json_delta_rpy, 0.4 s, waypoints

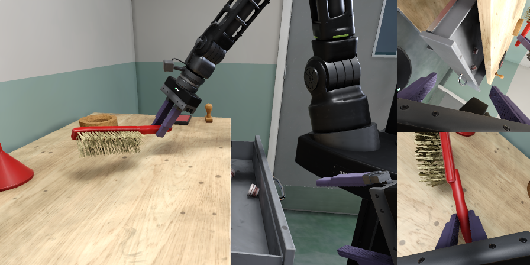R 420 -490 977, 43 -33 -84, 4 -92 38, 21. L 339 -18 925, -27 -83 -48, -5 -49 87, 110. Camera 765 131 1202, -59 -74 -32, -79 62 1

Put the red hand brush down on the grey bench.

{"right": {"position": {"x": 25.2, "y": 126.3, "z": -13.8}, "rotation": {"roll": 16.6, "pitch": 5.9, "yaw": -17.3}, "grip": 0.00}, "left": {"position": {"x": 0.1, "y": 0.7, "z": 0.1}, "rotation": {"roll": -0.1, "pitch": 0.0, "yaw": 0.0}}}
